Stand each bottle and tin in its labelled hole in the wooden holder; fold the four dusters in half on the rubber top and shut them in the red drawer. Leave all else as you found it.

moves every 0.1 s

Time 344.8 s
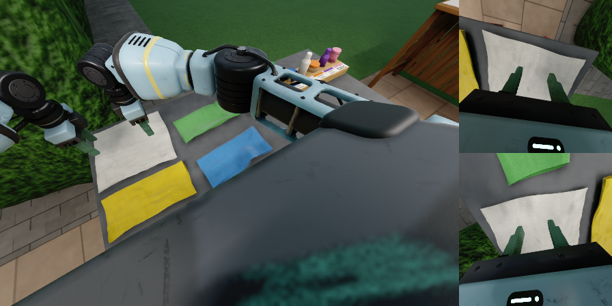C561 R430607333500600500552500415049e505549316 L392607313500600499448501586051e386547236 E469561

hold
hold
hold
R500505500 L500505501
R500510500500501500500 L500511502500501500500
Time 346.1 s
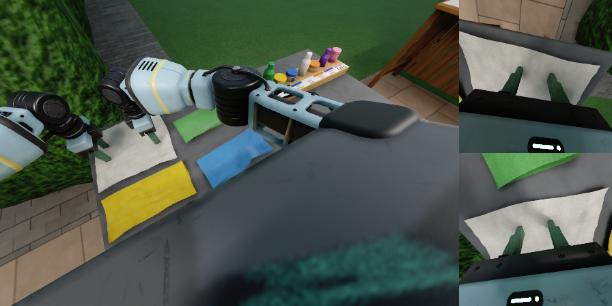C561 R430620333500600500549500413049e504556313 L392621314500600500451500587051e388554238 E469561

L500500500
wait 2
R500501500 L500502500
R500503500 L500503500
R500504500 L500504500
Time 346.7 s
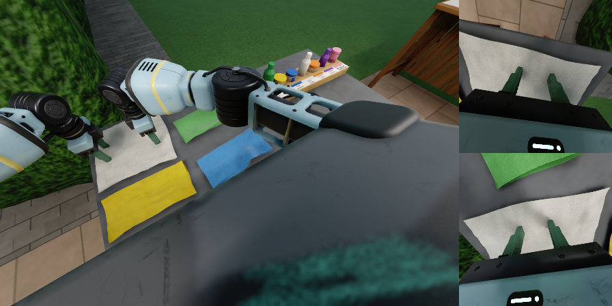C561 R430621333500600500549500413049e504556313 L392621314500600500451500587051e389554238 E469561

R500504500 L500504500
R500504500 L500504500
L500505500500500500497
hold
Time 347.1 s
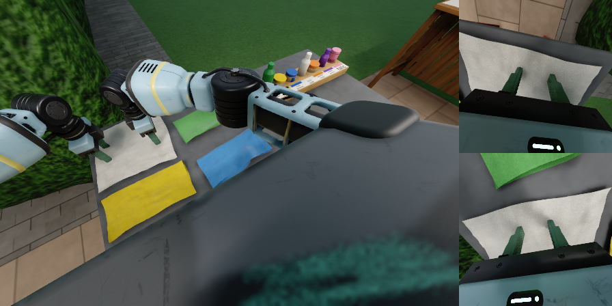C561 R430621333500600500549500413049e504557313 L391622315500600500451500587050e389555238 E469561

hold
hold
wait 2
R499504500500500500490 L500504500500500500490
R499504500500500500490
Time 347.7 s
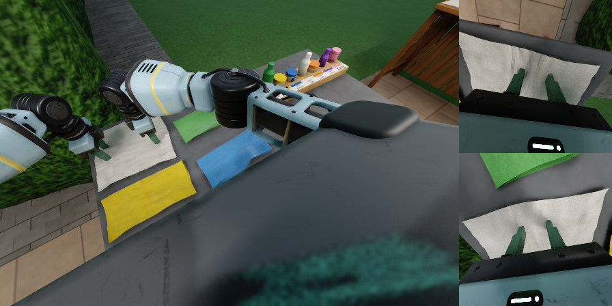C561 R430621333500600500549500413042e503557312 L392622315500600500451500587042e389555238 E469561

hold
hold
R500504502500500500490 L499504501500500500490
R500504502500500500490 L499504501500500500490
